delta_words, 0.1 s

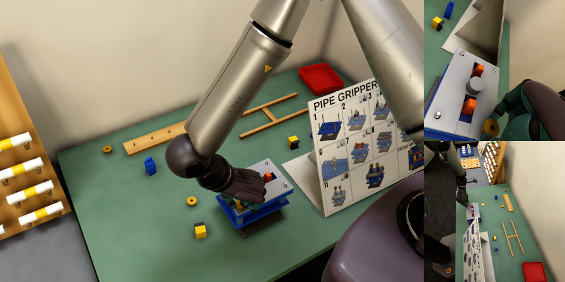R 66 681 450, -1 100 1, 97 1 23, 9, tips 17 29 124, 16 62 125, 7 45 63, -10 43 56, -22 42 51. Camera 807, 0 73 68, 100 0 0

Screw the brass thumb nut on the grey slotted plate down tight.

R left 1 near 1 cw 34 close 9t500506499i500495499m500500500r500500500l500500500
